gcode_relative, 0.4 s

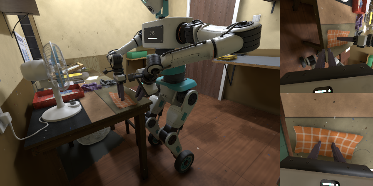R 394 -40 766, 0 -1 -100, -13 -99 1, 46. L 381 174 839, -5 -64 -77, 3 -77 64, 12. Base. Camera 707 749 1134, -47 -80 -38, -85 53 -6

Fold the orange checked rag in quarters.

T1 G91 G1 X-0.8 Y0.4 Z-0.1 A0.2 B-0.1 C0.0 S40.9
